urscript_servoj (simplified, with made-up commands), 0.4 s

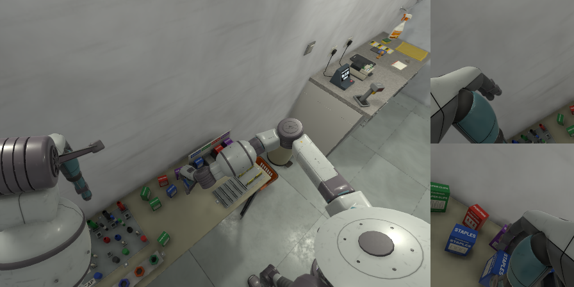R joints 110 24 -108 102 43 -70 95, 740 52 84, 3 0 -100, 100 -2 3, 46, tips 21 24 153, 34 91 155, 9 91 154. L joints 118 52 -38 88 69 -115 23, 682 423 685, 0 0 -100, -100 0 0, 119, tips 21 14 152, 30 -130 154, 6 -130 154. Torso joints 492. Base. Camera 280 344 1197, 41 -42 -81, -63 -77 8
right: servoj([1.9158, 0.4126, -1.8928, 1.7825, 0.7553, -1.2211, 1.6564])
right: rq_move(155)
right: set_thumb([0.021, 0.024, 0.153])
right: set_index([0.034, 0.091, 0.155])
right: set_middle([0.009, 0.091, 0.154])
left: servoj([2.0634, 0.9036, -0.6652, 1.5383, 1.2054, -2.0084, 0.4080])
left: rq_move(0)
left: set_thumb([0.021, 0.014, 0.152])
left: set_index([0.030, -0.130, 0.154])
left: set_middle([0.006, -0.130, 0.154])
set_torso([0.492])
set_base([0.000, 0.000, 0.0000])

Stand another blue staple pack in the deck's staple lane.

right: servoj([2.0078, 0.4680, -1.8680, 1.8348, 0.8484, -1.1755, 1.5256])
right: rq_move(188)
right: set_thumb([0.022, 0.034, 0.151])
right: set_index([0.034, 0.085, 0.154])
right: set_middle([0.009, 0.085, 0.153])
left: servoj([2.0649, 0.9018, -0.6660, 1.5383, 1.2046, -2.0093, 0.4089])
set_base([0.000, 0.000, 0.0001])
